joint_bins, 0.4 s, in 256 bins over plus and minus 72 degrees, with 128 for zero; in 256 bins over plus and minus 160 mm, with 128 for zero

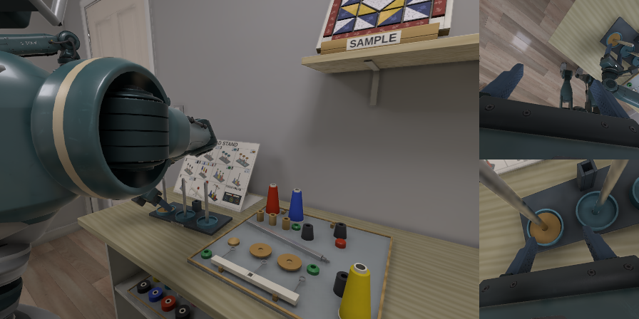R joints 83 -2 -113 83 -133 84 122, 511 21 861, 60 -25 -76, -41 -91 -2, 74. L joints 136 41 -118 72 -60 104 -154, 494 308 1231, 0 0 -100, 0 -100 0, 110. Torso joints 413. Base. Camera -224 -430 1217, 96 20 -22, 20 -98 -1

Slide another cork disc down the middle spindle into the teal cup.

133 148 128 162 133 144 150 172 128 128 128 128 128 128 128 255 127 128 128 128
